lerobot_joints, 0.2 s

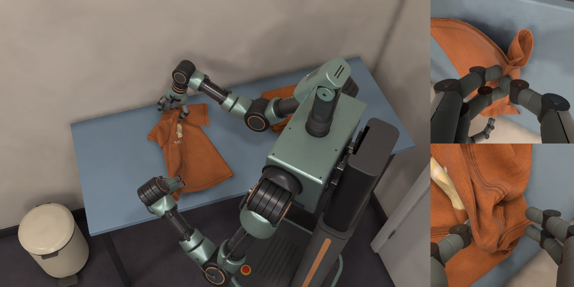R joints 40 -13 70 0 -99 -1, 642 -86 53, 18 20 -96, 97 13 20, 53, tips 0 -36 146, 12 34 147, -12 34 147. L joints 7 25 117 63 -103 -100, 442 190 87, 10 -57 -81, 61 68 -41, 0, tips 0 4 143, 12 -8 145, -12 1 143. Torso joints 671. Base. Camera -104 828 1616, 28 -47 -84, -85 -52 1
{"right_j1.pos": 39.9, "right_j2.pos": -13.2, "right_j3.pos": 69.7, "right_j4.pos": -0.1, "right_j5.pos": -98.5, "right_j6.pos": -1.0, "right_grip.pos": 42, "right_thumb_x.pos": 0.0, "right_thumb_y.pos": -35.8, "right_thumb_z.pos": 145.6, "right_index_x.pos": 11.5, "right_index_y.pos": 34.3, "right_index_z.pos": 146.5, "right_middle_x.pos": -11.5, "right_middle_y.pos": 34.4, "right_middle_z.pos": 146.7, "left_j1.pos": 7.3, "left_j2.pos": 24.9, "left_j3.pos": 117.0, "left_j4.pos": 62.8, "left_j5.pos": -103.3, "left_j6.pos": -99.7, "left_grip.pos": 0, "left_thumb_x.pos": 0.0, "left_thumb_y.pos": 4.3, "left_thumb_z.pos": 142.7, "left_index_x.pos": 11.5, "left_index_y.pos": -7.6, "left_index_z.pos": 145.4, "left_middle_x.pos": -11.5, "left_middle_y.pos": 0.9, "left_middle_z.pos": 142.5, "t1.pos": 671.3, "forward.pos": 0.0, "left.pos": 0.0, "turn_left.pos": 0.0}

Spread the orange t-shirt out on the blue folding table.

{"right_j1.pos": 40.2, "right_j2.pos": -13.2, "right_j3.pos": 70.0, "right_j4.pos": 0.0, "right_j5.pos": -99.1, "right_j6.pos": -0.9, "right_grip.pos": 52, "right_thumb_x.pos": 0.0, "right_thumb_y.pos": -41.9, "right_thumb_z.pos": 145.6, "right_index_x.pos": 11.5, "right_index_y.pos": 41.1, "right_index_z.pos": 146.5, "right_middle_x.pos": -11.5, "right_middle_y.pos": 41.2, "right_middle_z.pos": 146.7, "left_j1.pos": 7.3, "left_j2.pos": 24.9, "left_j3.pos": 117.0, "left_j4.pos": 62.8, "left_j5.pos": -103.3, "left_j6.pos": -99.7, "left_grip.pos": 0, "left_thumb_x.pos": 0.0, "left_thumb_y.pos": -12.2, "left_thumb_z.pos": 133.2, "left_index_x.pos": 11.5, "left_index_y.pos": 9.5, "left_index_z.pos": 137.4, "left_middle_x.pos": -11.5, "left_middle_y.pos": 8.9, "left_middle_z.pos": 138.3, "t1.pos": 671.4, "forward.pos": 0.0, "left.pos": 0.1, "turn_left.pos": 0.0}
